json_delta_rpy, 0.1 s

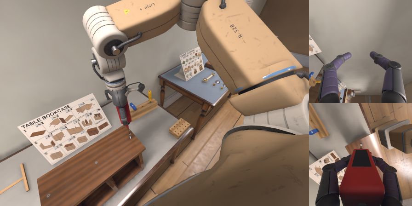R 390 -163 449, 0 -1 -100, -90 43 -1, 34, tips 0 -24 145, 0 27 146. L 512 132 723, 97 -24 -1, 1 1 100, 47, tips 0 32 146, 0 -31 146. Base. Head -40 44. Camera 79 -53 821, 55 -46 -70, -64 -77 0

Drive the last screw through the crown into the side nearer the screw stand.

{"right": {"grip": 0.16}}
